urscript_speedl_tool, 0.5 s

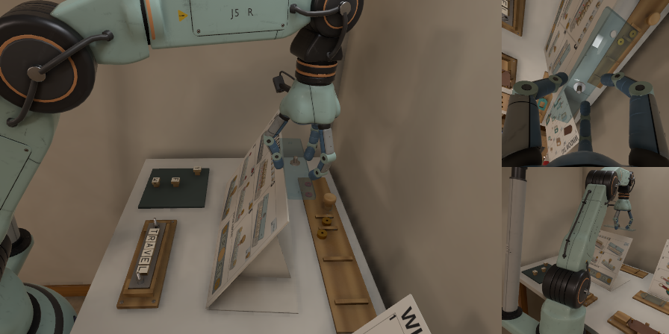R 93 311 458, -3 100 -3, 100 3 0, 56, tips 0 -38 147, 30 17 146, -30 17 146. Base. Camera 618, 1 58 82, 100 -1 0

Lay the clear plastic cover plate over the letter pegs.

speedl(in_tool([0.014, -0.208, 0.091, -0.06, 0.04, -0.08]), a=5)
rq_move(182)
set_thumb([0.000, 0.000, 0.000])
set_index([0.000, 0.000, 0.000])
set_middle([0.000, 0.000, 0.000])
set_base([0.000, 0.000, 0.000])
